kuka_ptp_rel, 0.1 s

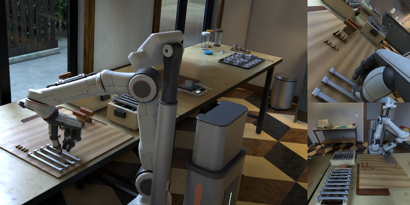R joints -20 2 111 -66 101 89, 498 17 43, -1 -1 -100, -2 -100 1, 15, tips 21 48 177, 34 85 178, 9 84 178, -14 57 93, -30 56 84. Torso joints 237. Base. Camera -575 1061 867, 49 -79 -38, -83 -55 8

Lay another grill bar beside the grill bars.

PTP_REL {A1 0.00, A2 0.15, A3 0.38, A4 0.22, A5 -0.58, A6 0.56}
GRIP(14.9)
